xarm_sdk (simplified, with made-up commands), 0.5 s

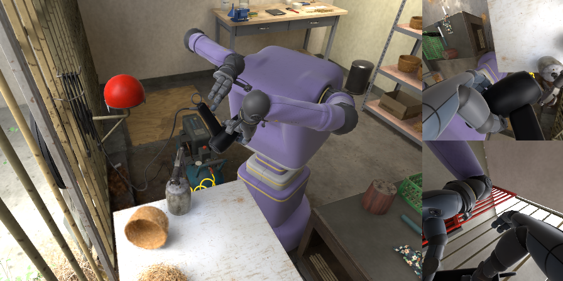R 619 84 505, 82 11 -57, 45 48 75, 83, tips 17 -11 104, 26 92 107, 7 92 107. L 567 110 392, -8 -89 -44, 47 -43 77, 49, tips 17 -8 106, 26 -73 107, 7 -73 107. Camera 1132 566 923, -56 -54 -62, -70 72 0
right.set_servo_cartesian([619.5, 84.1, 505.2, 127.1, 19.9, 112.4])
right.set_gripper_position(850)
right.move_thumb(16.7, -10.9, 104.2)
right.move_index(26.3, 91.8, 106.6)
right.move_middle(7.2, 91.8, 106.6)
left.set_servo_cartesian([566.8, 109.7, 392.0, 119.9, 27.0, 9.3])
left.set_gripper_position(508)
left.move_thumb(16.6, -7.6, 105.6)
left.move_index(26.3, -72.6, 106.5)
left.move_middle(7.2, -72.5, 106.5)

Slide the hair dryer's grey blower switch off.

right.set_servo_cartesian([619.2, 91.8, 492.4, 127.1, 19.8, 112.4])
right.move_index(26.3, 91.7, 106.6)
right.move_middle(7.2, 91.7, 106.6)
left.set_servo_cartesian([567.1, 110.1, 392.7, 119.7, 26.7, 9.3])
left.set_gripper_position(355)
left.move_thumb(18.2, -36.4, 99.7)
left.move_index(26.3, -50.5, 101.4)
left.move_middle(7.2, -59.6, 104.5)
